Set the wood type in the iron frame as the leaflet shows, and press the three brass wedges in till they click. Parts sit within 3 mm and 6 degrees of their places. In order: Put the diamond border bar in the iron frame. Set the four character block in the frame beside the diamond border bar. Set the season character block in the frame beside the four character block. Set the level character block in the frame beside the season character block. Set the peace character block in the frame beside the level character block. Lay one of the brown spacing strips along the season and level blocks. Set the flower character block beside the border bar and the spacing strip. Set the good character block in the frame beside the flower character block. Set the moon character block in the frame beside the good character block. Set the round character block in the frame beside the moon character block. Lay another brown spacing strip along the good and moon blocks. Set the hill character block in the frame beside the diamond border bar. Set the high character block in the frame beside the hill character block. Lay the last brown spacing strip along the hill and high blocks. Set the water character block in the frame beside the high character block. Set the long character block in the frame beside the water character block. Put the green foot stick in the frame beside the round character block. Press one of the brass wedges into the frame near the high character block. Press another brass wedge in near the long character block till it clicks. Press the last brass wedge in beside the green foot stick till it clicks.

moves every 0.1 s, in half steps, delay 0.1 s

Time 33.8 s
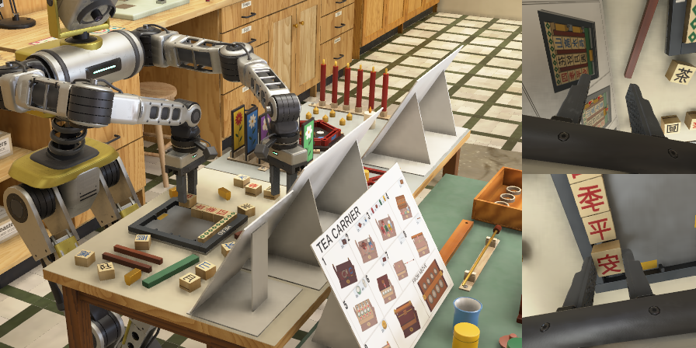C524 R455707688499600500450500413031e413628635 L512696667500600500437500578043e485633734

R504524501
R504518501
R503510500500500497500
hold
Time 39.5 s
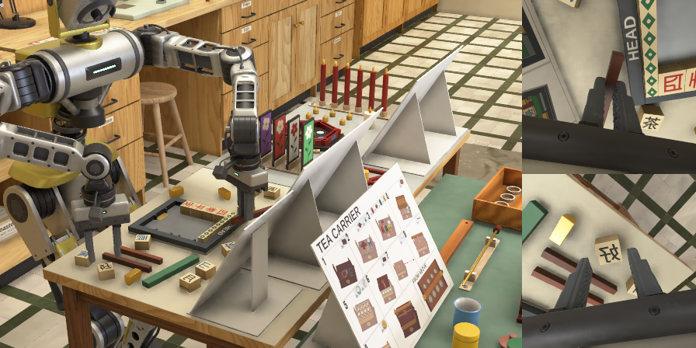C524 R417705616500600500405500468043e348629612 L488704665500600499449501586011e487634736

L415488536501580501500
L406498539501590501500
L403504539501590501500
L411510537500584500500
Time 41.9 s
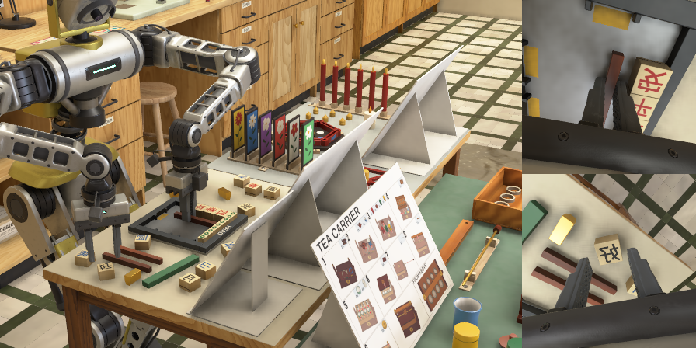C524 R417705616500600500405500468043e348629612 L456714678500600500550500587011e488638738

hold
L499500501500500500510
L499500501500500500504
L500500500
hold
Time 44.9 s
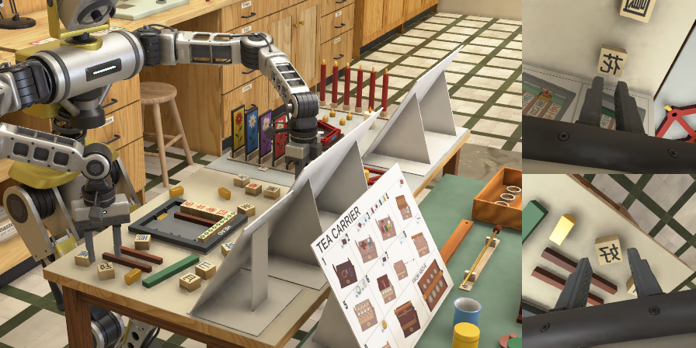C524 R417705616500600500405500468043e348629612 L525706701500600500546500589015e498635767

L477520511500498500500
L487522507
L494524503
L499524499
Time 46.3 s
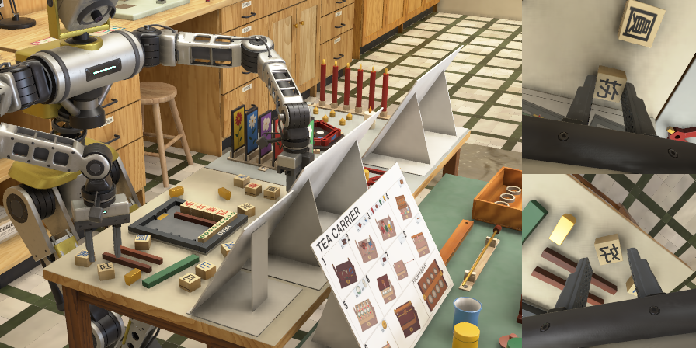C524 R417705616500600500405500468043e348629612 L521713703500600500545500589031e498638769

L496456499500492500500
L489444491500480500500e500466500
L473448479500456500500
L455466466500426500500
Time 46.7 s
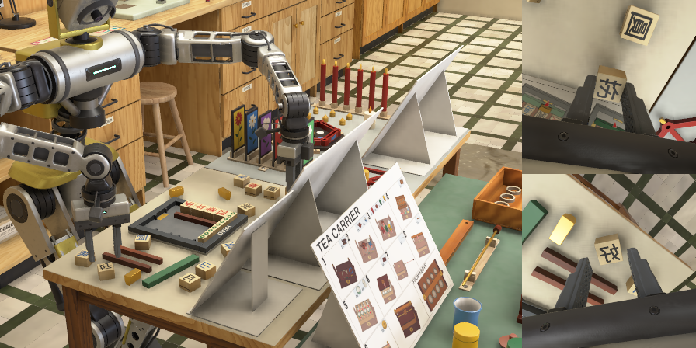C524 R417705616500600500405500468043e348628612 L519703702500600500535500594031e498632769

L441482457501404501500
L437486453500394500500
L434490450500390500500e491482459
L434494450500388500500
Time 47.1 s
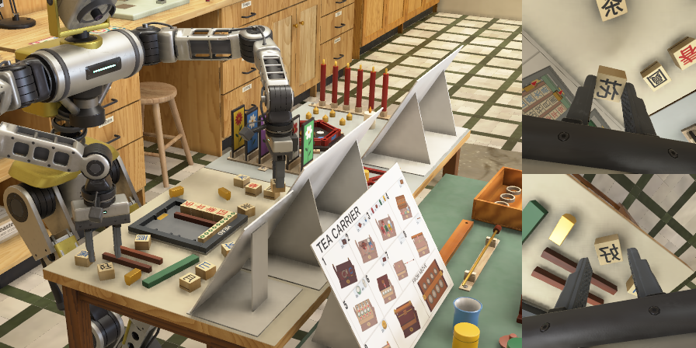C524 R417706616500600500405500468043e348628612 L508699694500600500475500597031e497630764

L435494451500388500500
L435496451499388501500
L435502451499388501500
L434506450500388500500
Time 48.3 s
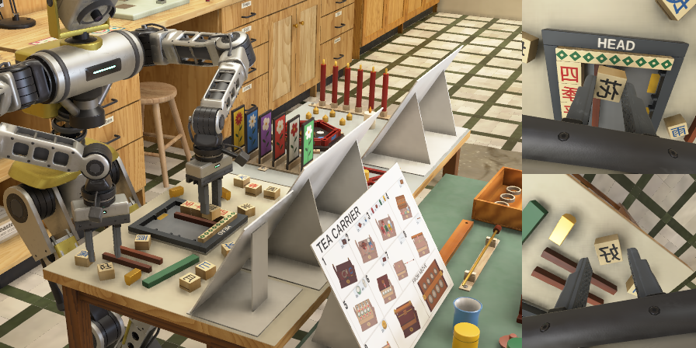C524 R417705616500600500405500468043e348629612 L469703665500600500443500418031e484627732

L499500499500496500500
hold
hold
R500516500 L500512500500498500500
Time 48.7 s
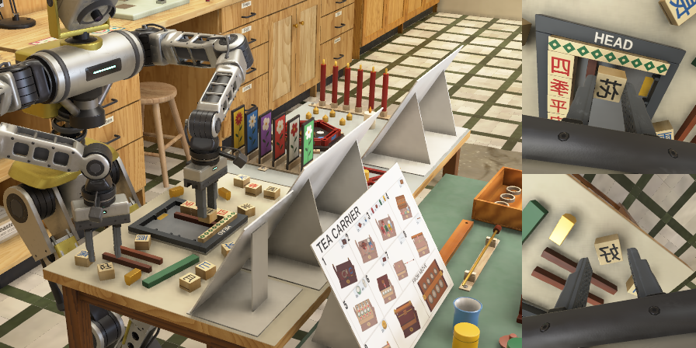C524 R417705616500600500405500468043e348629612 L468704663500600500450500414031e483628731

R500532503500502500500 L501524501
R499536501 L501532501
R500528500 L501532501
R500516500 L506524509
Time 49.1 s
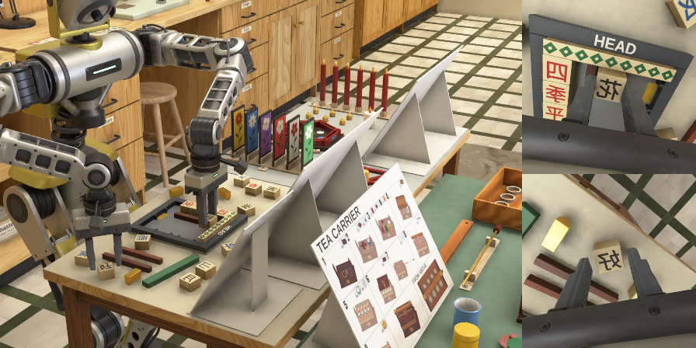C524 R417712616500600500405500468043e350631612 L468710664500600500451500413031e483631730

L510512516
L511504520
L511500517
L507500507
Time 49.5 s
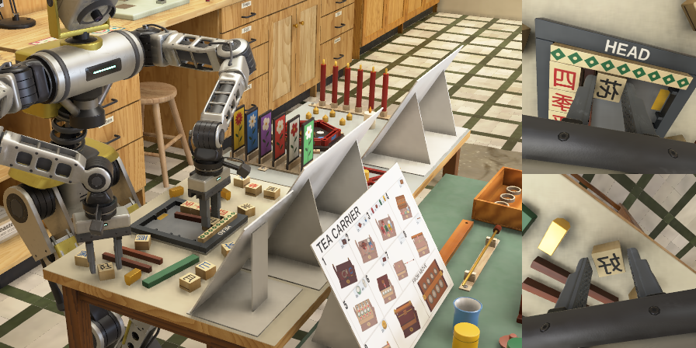C524 R417713616500600500405500468043e350631612 L470711667500600500451500413031e485631733

L501502499
hold
hold
hold
R500502500500500500481 L501500499500500500510
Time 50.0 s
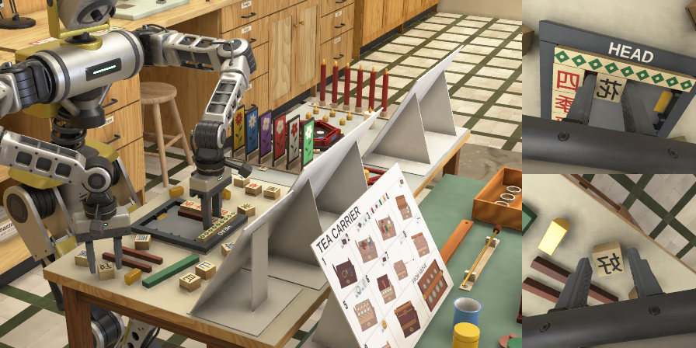C524 R417713616500600500405500468043e350631612 L470711667500600500451500413031e485631733

L501500499500500500504
R500500500
hold
R500490500e500490500 L499492501
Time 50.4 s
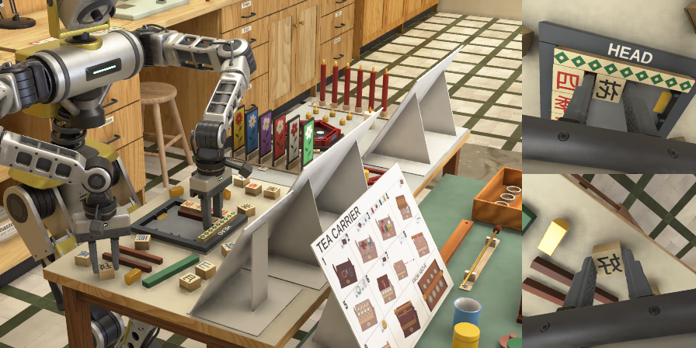C524 R417713616500600500405500468031e350631612 L471711667500600500451500413035e485631733

R500474500500500500492 L499478501
R506456506500498500500 L507468510500492500500
R515442519500494500500 L520466526500474500500
R532444539500486500500 L538466547500452500500
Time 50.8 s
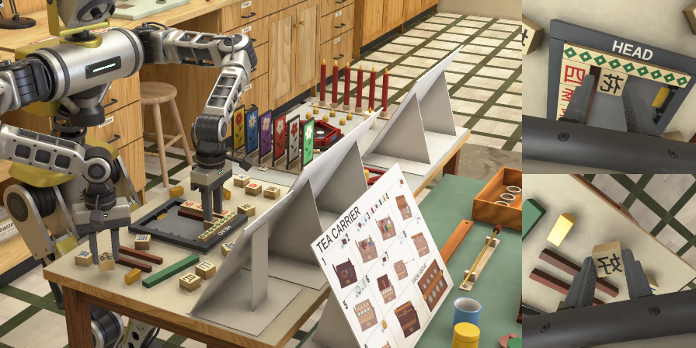C524 R418704618500600500406500467031e349628612 L472706669500600500458500409035e487627736

R555462561500476500500 L554474570500432500500
R570480580500468500500e588478501 L566482584500418500500
R577488590500466500500e602480507 L571488590500412500500
R578492591500466500500e606484514 L571492593501408501500
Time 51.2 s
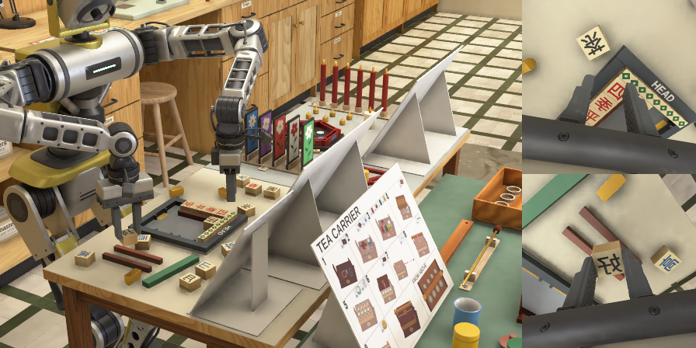C524 R432698634500600499415499447031e366624612 L486701686500600500514500401035e494622754

R580496593501464499500e609490522 L573498594501406501500
R580502593501464499500 L570508591500410500500
R580506593501464499500 L566514587500416500500
R575512588500466500500 L554518573501428501500
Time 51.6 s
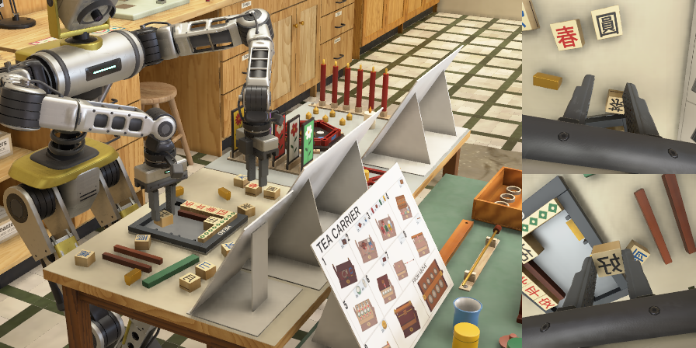C524 R449698654500600500432500427031e389623619 L500702706500600499572500431035e497621773

R571516581500468500500 L542522554501446501500
R560518570501474499500 L527520533501466499500
R546520553500480497500 L511510514
R528516531500488497500
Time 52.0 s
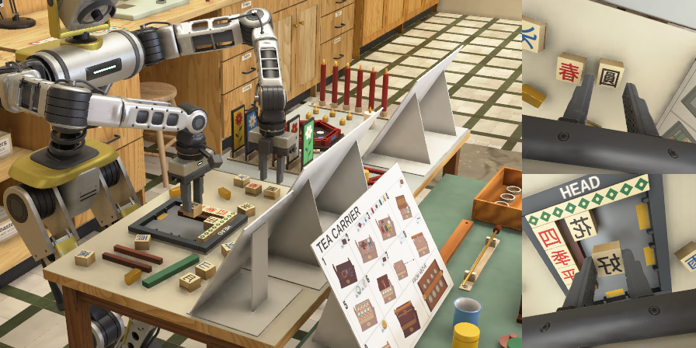C524 R462702669500600500448500415031e406626628 L507706714500600500589500454035e497622780

R513508513501494499500 L500498500500500500500
R503502503
R500500500500500500500
hold
R500506500
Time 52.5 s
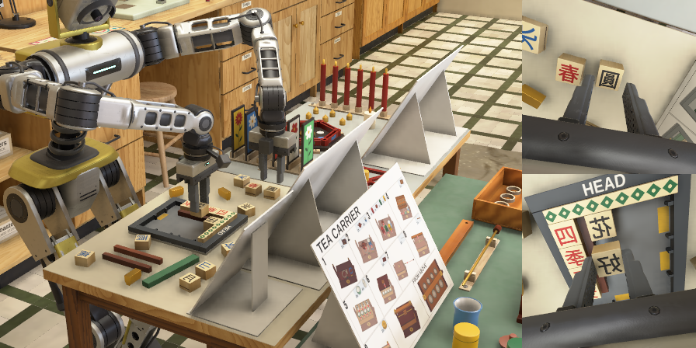C524 R463703671500600500450500413031e408627630 L507706714500600500589500454035e497622780

R501516499
R501526499
R501528499
R503526500
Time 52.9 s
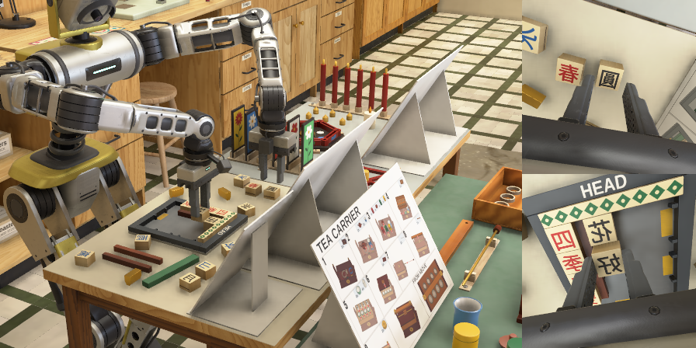C524 R464708671500600500450500413031e408630630 L507706714500600500589500454035e497622780

R504520501
R503514500
R501506499499500499500
R501502499e503492503
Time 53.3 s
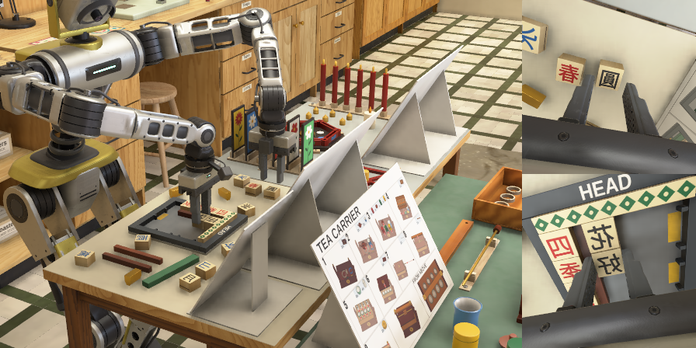C524 R464711671500600500450500413031e409632631 L507706714500600500589500454035e497622780

hold
hold
hold
R501500499500500500510
R501500499500500500504
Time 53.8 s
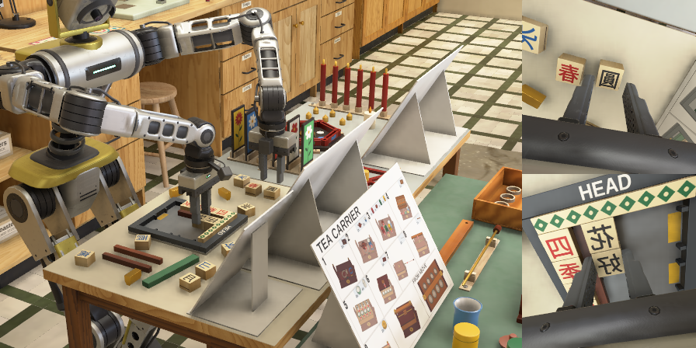C524 R464711671500600500450500413031e409631631 L507706714500600500589500454035e497622780

R501492499
R501478501
R499468487500492500500
R498464463500478500500
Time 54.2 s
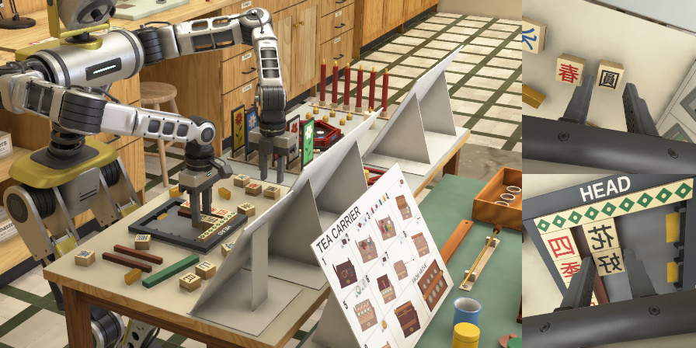C524 R464708671500600500451500413035e408629630 L507706714500600500589500454035e497622780

R498468432500460500500
R497474402500442500500
R496482381500430500500
R497488371500424500500
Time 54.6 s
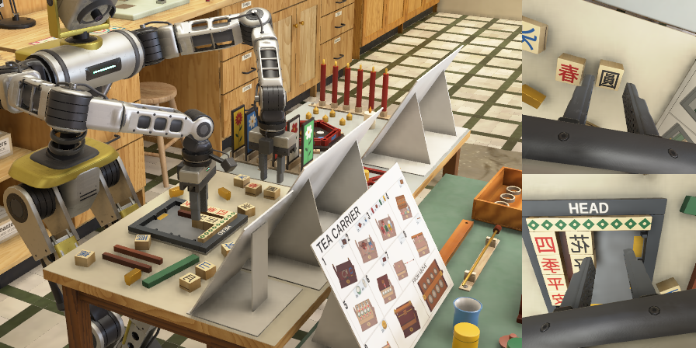C524 R464702654500600500483500401035e399627624 L507706714500600500589500454035e497622780

R496494367500422500500
R496500367500420500500
R494508371500422500500
R497514380500426500500
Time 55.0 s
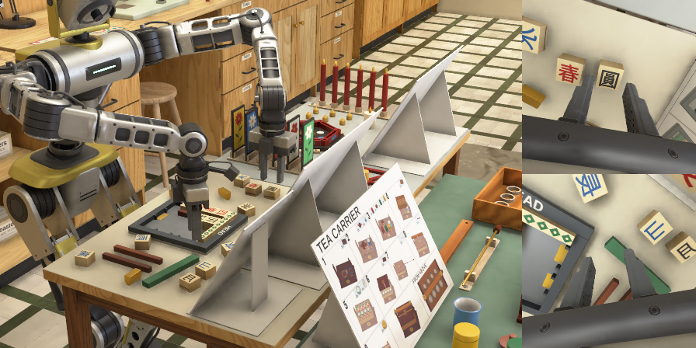C524 R463701626500600501539500408035e392631619 L507706714500600500589500454035e497622780

R498518398499438499500
R497522422497452500500
R498518452497468500500
R500508480
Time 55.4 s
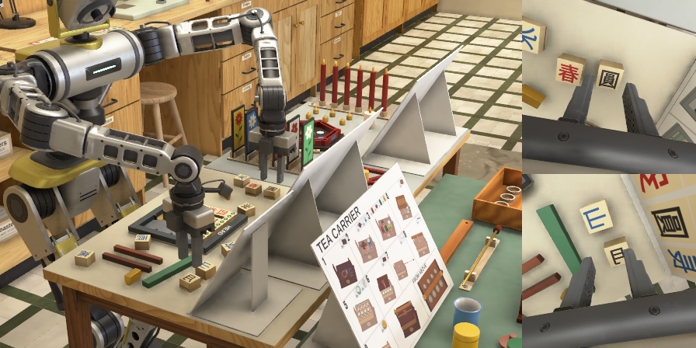C524 R462705606500600500572501431035e393635620 L507706714500600500589500454035e497622780

hold
R501500501
hold
hold
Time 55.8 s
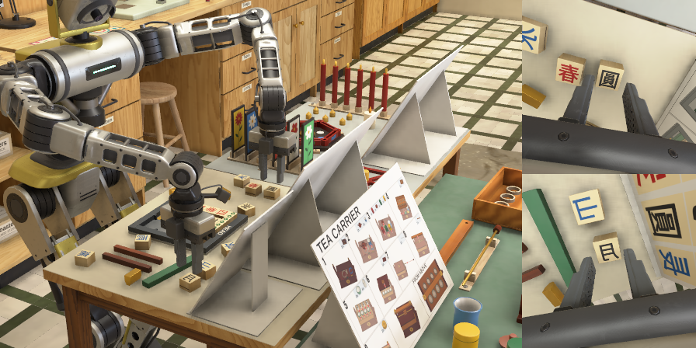C524 R462705605500600500575500434035e393635620 L507706714500600500589500454035e497622780

R501516501500500500508
R500532503
R499538501
R500528500
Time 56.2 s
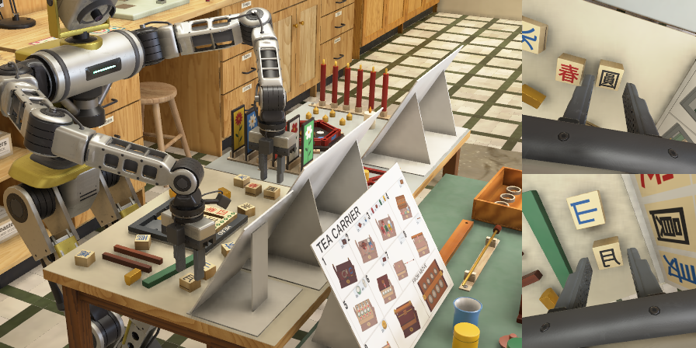C524 R462711605500600500575500434043e394638620 L507706714500600500589500454035e497622780

R500516500
hold
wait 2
R500500500500502500481
hold
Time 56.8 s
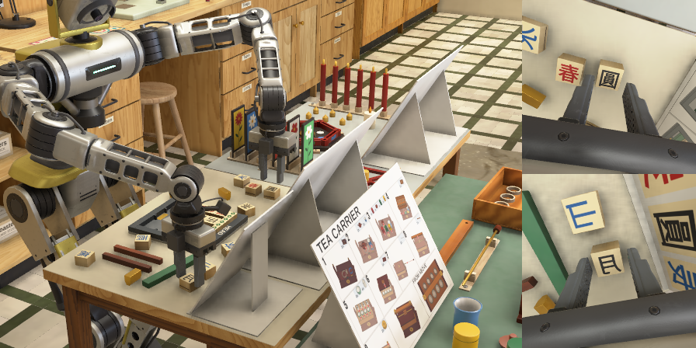C524 R462713605500600500575500433043e394639620 L507706714500600500589500454035e497622780

R500500500500500500500
hold
hold
hold
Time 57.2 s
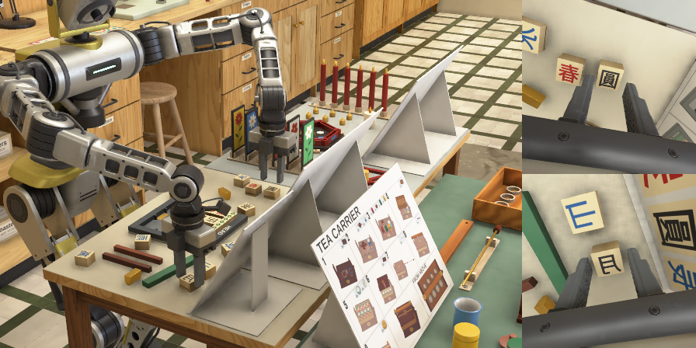C524 R462713605500600500574500433031e394639620 L507706714500600500589500454035e497622780

hold
hold
R500490500500500500492
R500474500
R500454508500504500500
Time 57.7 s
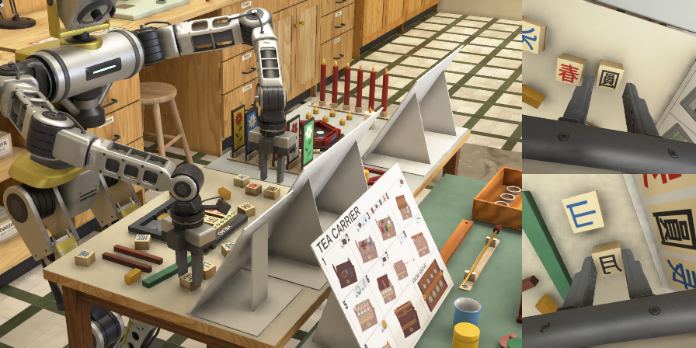C524 R462710605500600500574500433031e394638620 L507706714500600500589500454035e497622780

R497440523500512500500
R495444549500528500500e485456493
R492464581501544501500e487462496
R492482603501556501500e492474497 Le499494496
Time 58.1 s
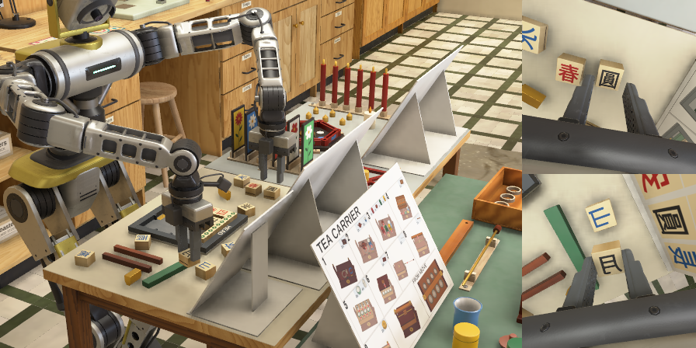C524 R461700615500600500560500420031e390630619 L507706714500600500589500454035e497622780

R492488614501564501500
R490492619500568500500
R489498620500568500500 L500502500
R492502620503568500500
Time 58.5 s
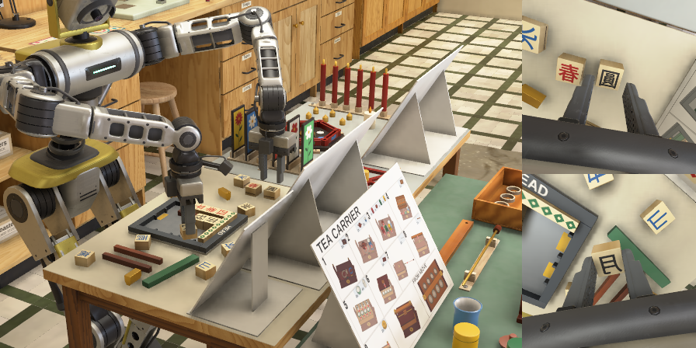C524 R459698640500600499516499401031e392626620 L507706714500600500589500454035e497621779

R492506620503568500500
R490512616501566501500
R490516607500562500500
R492518589500552500500
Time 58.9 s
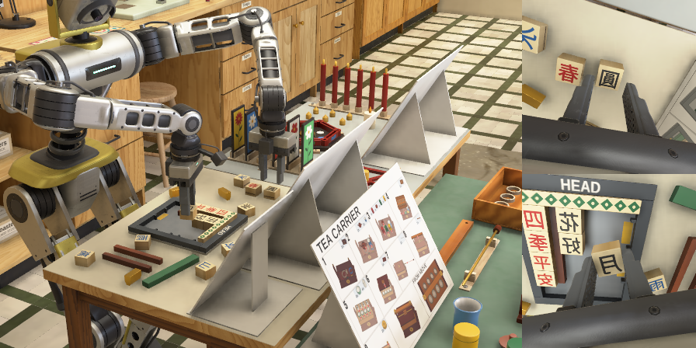C524 R457700665500600500469500405031e400625625 L507706714500600500589500454035e497621779

R494520568501540501500
R497516542501526501500e522500517
R498508518
hold
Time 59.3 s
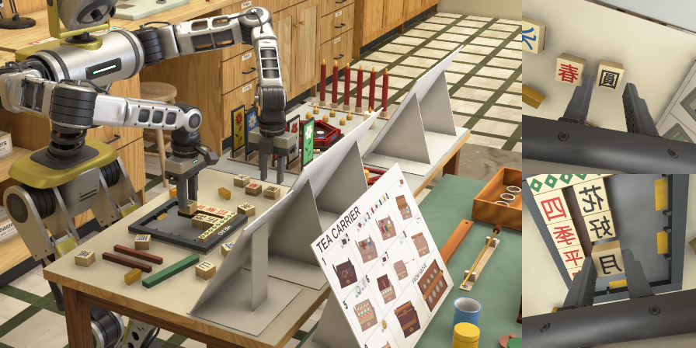C524 R456703675499600500450500413031e406626629 L507706714500600500589500454035e497621779

R500500500
hold
R500506500 L500508500500498500506
R500516500 L499524499
R501526499 L499534499500498500500
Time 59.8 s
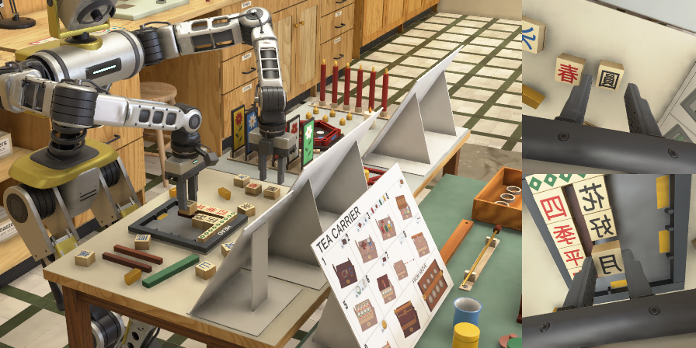C524 R456704675500600500450500413031e406626629 L507707714500600500589500454041e497622779

R503528500 L500534500500498500500
R503526500 L500524500
R504520499
R503514500
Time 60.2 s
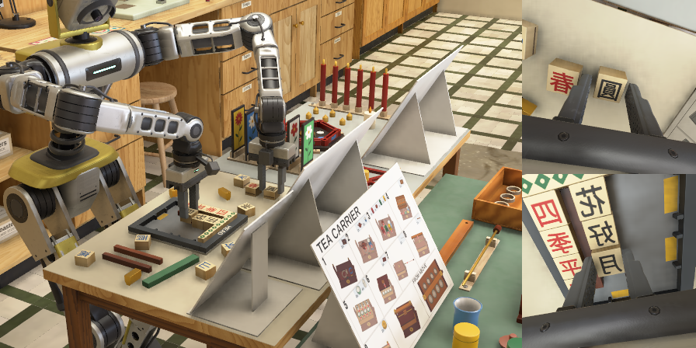C524 R457710675499600500451500413031e407630629 L506713714500600500589500455041e498625777

hold
hold
hold
R500500500500500500510 L500500500500500500483
R500500500500500500504
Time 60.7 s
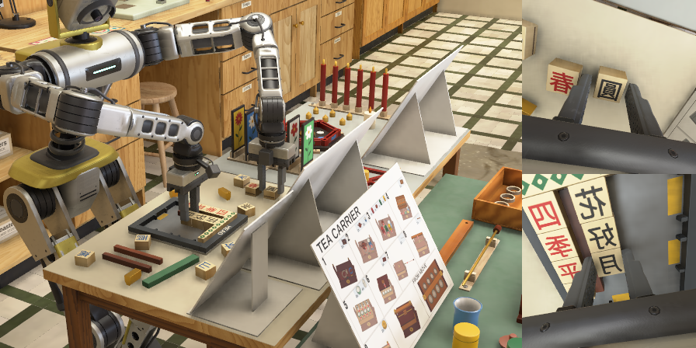C524 R457711675499600500451500413031e407630629 L506713714500600500589500455040e498625777

hold
hold
L500500500500500500492
hold
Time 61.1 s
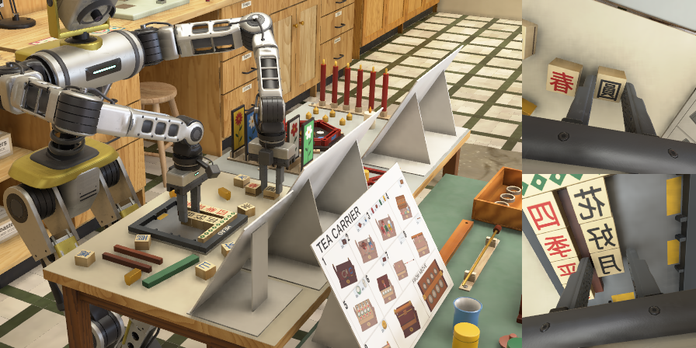C524 R457711675499600500451500413035e407630629 L506713714500600500589500455031e498625777

hold
hold
R500492500 L500490500
R501478499 L500474500
R497468491 L493456496500506500500
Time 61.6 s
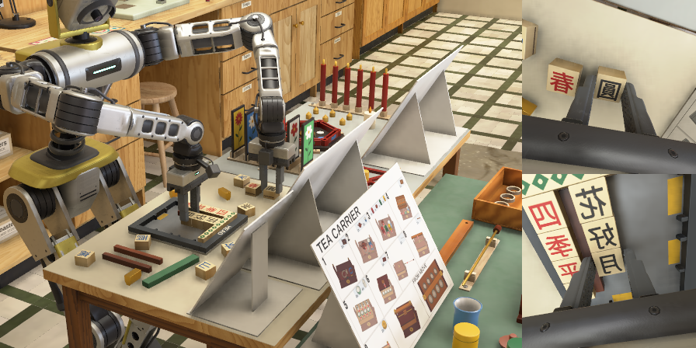C524 R457710675499600500451500413035e407629629 L506711714500600500589500455031e498624778

R489464480 L482442490500514500500
R478466457 L461444477500532500500
R464472429 L434462461501554501500
R453480409 L414480447501568501500
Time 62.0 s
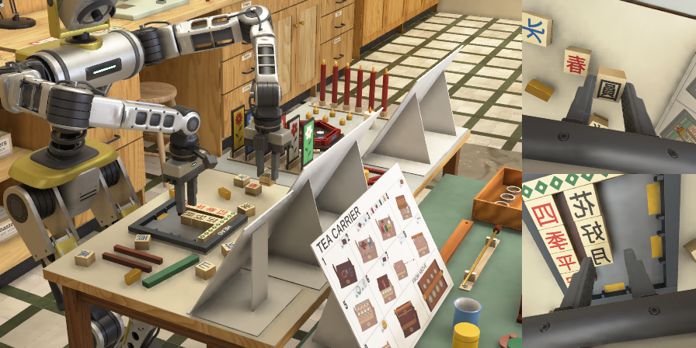C524 R454703668500600500451500413035e398625623 L500700710500600500580500440031e497619776

R447484400500500500500 L406488441500576500500e494486436
R446490396 L403494441500580500500
R447498395e408494469 L403498441500580500500
R449506399 L403502441500578500500
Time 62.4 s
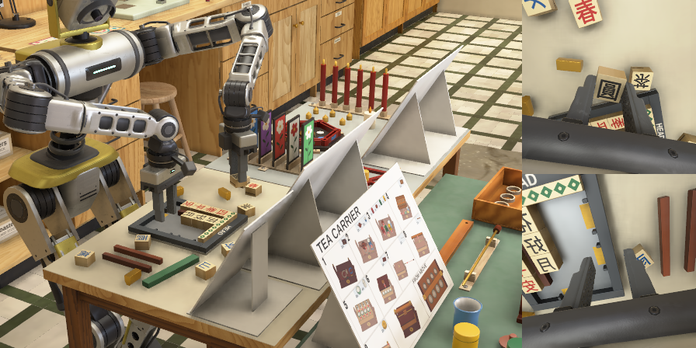C524 R443700647500600500450500413035e378624615 L480698698500600500535500406031e495617761

R453510406 L402506442499578501500
R458516420 L406510444499576501500
R468520439 L411516447500572500500
R481518463 L426518455500560500500
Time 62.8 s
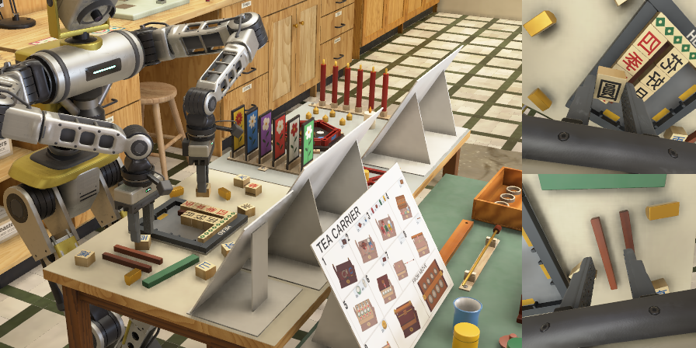C524 R433702628500600500451500413035e365626612 L460700685500600501478501402031e489620743

R492508483 L444520465499546501500
R499502496 L465516478499528501500
L485510490499512501500
hold
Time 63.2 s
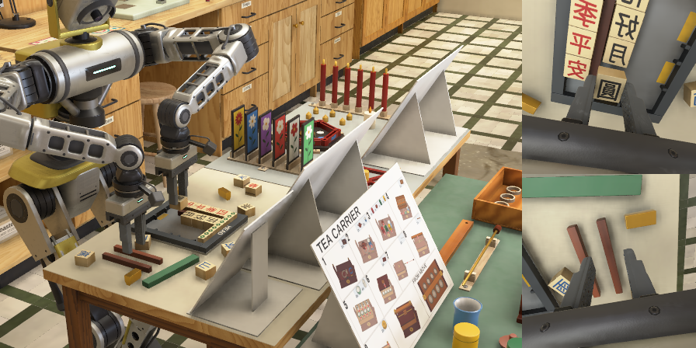C524 R431704624500600500451500413035e364627612 L449704679500600500451500413031e485623735

hold
hold
L501512501
L503524500
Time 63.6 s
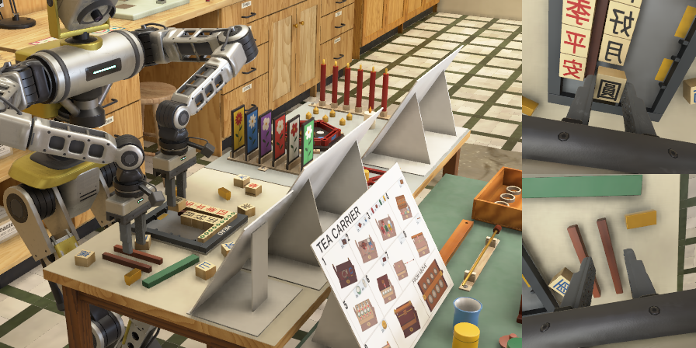C524 R431704624500600500450500413035e364627612 L449704679500600500450500413031e486624736

L501528499
L501526499500502500500
L503522500e497506494
L504518501
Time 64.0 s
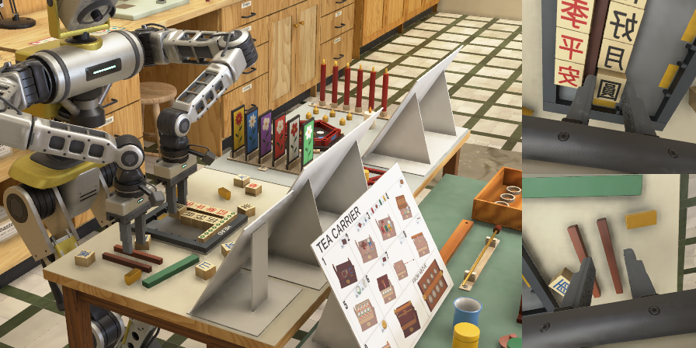C524 R431704624500600500450500413035e364627612 L449710679500600500450500414031e485627734

L503510500
hold
hold
R500500500500500500488 L501502499500500500510
